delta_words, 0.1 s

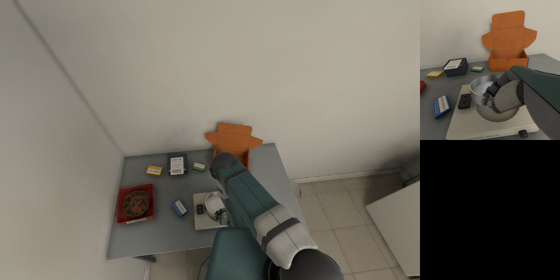R 32 949 244, -70 68 21, 30 0 96, 0, tips 16 43 123, 21 54 125, 4 52 124. Base. Camera 1878, 0 80 59, 100 0 0

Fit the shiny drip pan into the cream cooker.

R right 1 down 8 near 2 tipaway 0t506545467i498466477m502482488 B500500500
